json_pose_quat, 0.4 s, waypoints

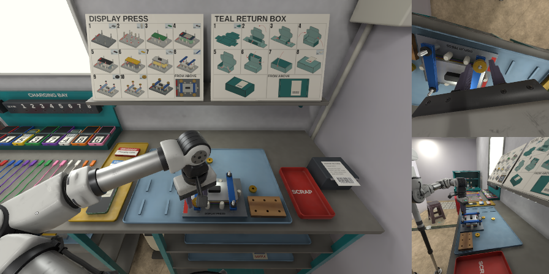R 543 30 82, 0 0 -100, -45 89 0, 38. Base. Head 0 38. Camera 256 0 562, 79 0 -62, 0 -100 0
{"arm": {"position": [0.543, 0.030, 0.082], "rotation": [0.000, -0.234, 0.972, 0.001], "gripper": 0.038}, "base": [0.000, 0.000, 0.000], "head": [0.001, 0.665]}

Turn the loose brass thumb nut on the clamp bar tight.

{"arm": {"position": [0.543, 0.029, 0.083], "rotation": [-0.001, -0.645, 0.764, 0.002]}}
